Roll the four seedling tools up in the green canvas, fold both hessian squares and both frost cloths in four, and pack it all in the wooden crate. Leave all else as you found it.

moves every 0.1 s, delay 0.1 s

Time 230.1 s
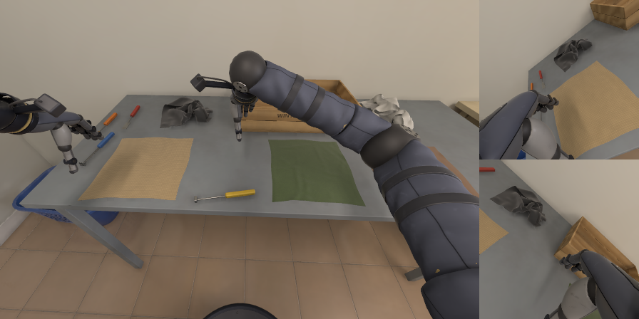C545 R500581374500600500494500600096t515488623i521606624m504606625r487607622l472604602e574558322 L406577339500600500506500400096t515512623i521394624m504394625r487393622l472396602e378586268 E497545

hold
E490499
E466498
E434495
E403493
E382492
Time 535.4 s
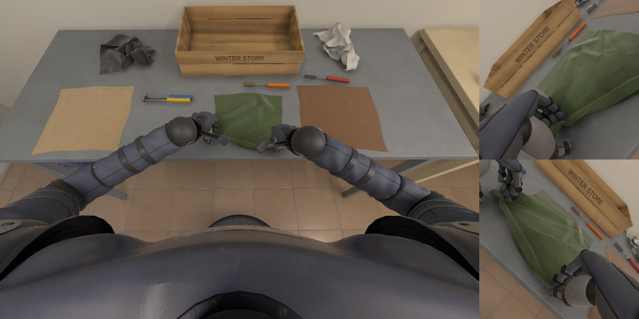C566 R532642329500600493483507598000t515541625i523551626m504548626r488547622l472549609e607607271 L476644344500600506475505403033t515477624i521429625m504429625r488429621l472427610e400607277 E500566

L500499502t500496500i500505500m500505500r500505500l500505500
Lt500496500i500505500r500505500l500505500
L501500501501500500500t500496500i500505500m500505500l500506500
L501500501t500496500i500505500m500505500r500505500l500505499
L500500501t500496500i500505500m500505500r500505500l500506499
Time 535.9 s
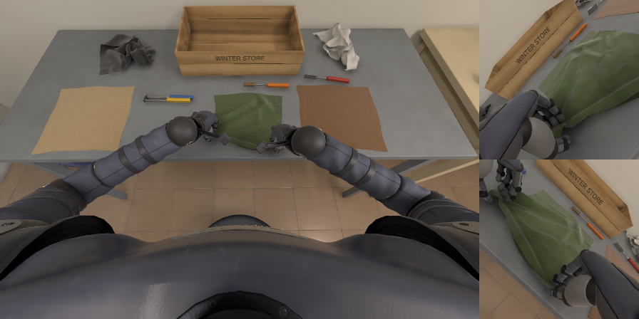C566 R532642329500600493483507598000t515541625i523551626m504548626r488547622l472549609e607607271 L476644344500600507475507403021t515471624i521436626m504435625r488436621l472435610e400607277 E500566

L500500502501500500500t500496500i500506500m500505500r500505500
Lt500496500i500506500m500505500r500505500l500505500
L501500501t500496500i500506500m500505500r500505500l501504500
Lt500496500i500506500m500505500r500505500l501504500
L500500501501500500500t500495500i500506500m500505500r500505500l500504500
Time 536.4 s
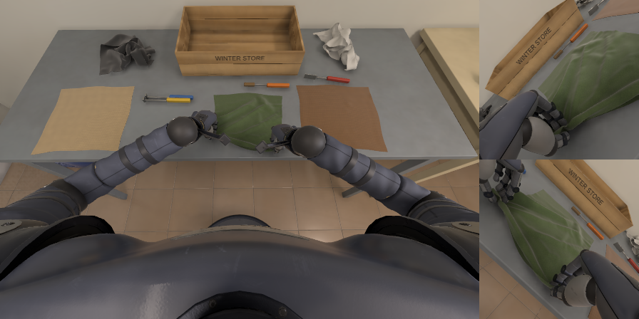C566 R532642329500600493483507598000t515541625i523551626m504548626r488547622l472549609e607607271 L476644345500600508475508403008t515466624i521444626m504443625r488443622l472442609e400607277 E500566

L500500500t500495500i500507499m500505500r500505500l500504500
Lt500495500i500506498m500505500r500505500l500504500
Lt500494500m500506500r500505500l500505500
L500500500t500495499m500501499l500504500
Lt501489497i499505499m500502499
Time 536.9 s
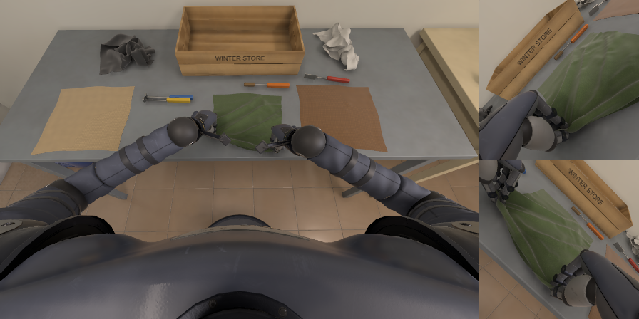C566 R532642329500600493483507598000t515541625i523551626m504548626r488547622l472549609e607607271 L476644345500600509475509404000t515464626i521451625m504450626r488451622l472448609e400607277 E500566

L500499500t501484495i499507497m500504498
L499496498499499499500t502483494i499509496
L498493496498498499500i499510496
L497492492497498500500
L497492490496498500500e496496503
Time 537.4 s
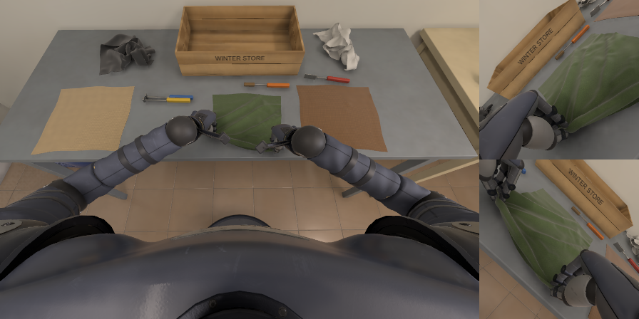C566 R532642329500600493483507598000t515541625i523551626m504548626r488547622l472549609e607607271 L476642344500600507477507403000t515461625i522450626m504451625r488453622l472451609e400607277 E500566

L497495488496498500500
L497498486496498500500
L497500484496498500500
L497501483496498500500
L498502483496499501500
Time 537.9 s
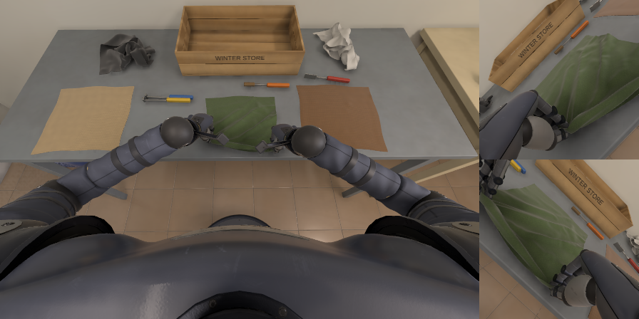C566 R532642329500600493483507598000t515541625i523551626m504548626r488547622l472549609e607607271 L474640336500600500481500402000t515461625i523450625m504451625r488453622l472451609e398606275 E500566

L499502484497499501500
L499502487498499500500
L499502490498500500500
L499501495
hold
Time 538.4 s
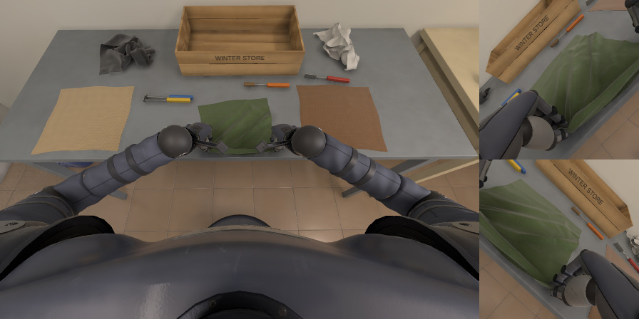C566 R532642329500600493483507598000t515541625i523551626m504548626r488547622l472549609e607607271 L473641329500600495482495402000t515461625i523450625m504451625r488453622l472451609e397606273 E500566

L500500500
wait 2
Rt501511496i498494498m500501499r499505500l499505501
Rt500496499i499507500m500512500r500510500l499513501
Rt500486499i499515500m500514500r499521502l500517501
Rt500484499i499517500m501517500r500515500
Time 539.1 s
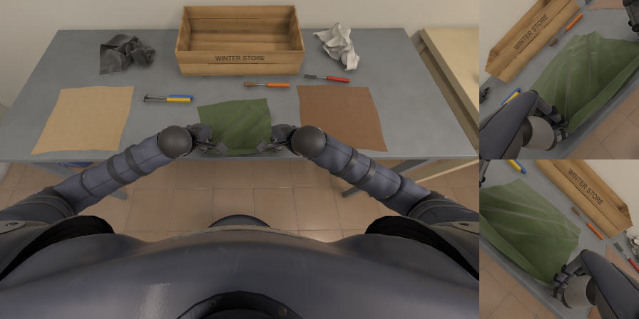C566 R532642329500600493483507598005t515537624i522557626m504558626r487559623l471561610e607607271 L473641329500600495482495402000t515461625i523450625m504451625r488453622l472451609e397606273 E500566

Ri499511500m500510500l501507499
Rt500495500i500503499r501502499l501505499
Rt500499500
Rl500502500
hold
hold
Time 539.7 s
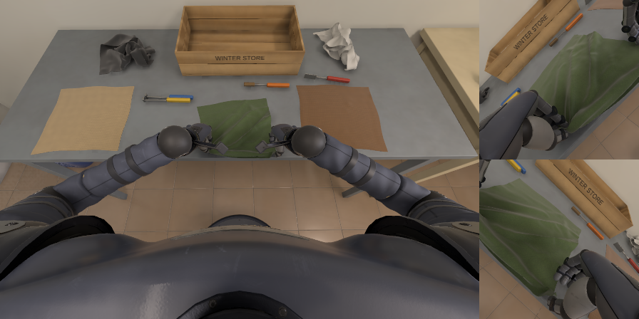C566 R532642329500600493483507598026t515526624i521567625m504568626r488567622l472570609e607607271 L473641329500600495482495402000t515461625i523450625m504451625r488453622l472451609e397606273 E500566

R500490500501500500500
R500479502502500500500
R498473507503499500500
R493471512503497500500i500501500m500499499r500499500l500498500
R482474522502493500500t500504499i500499500m500498499r500495500l500494500
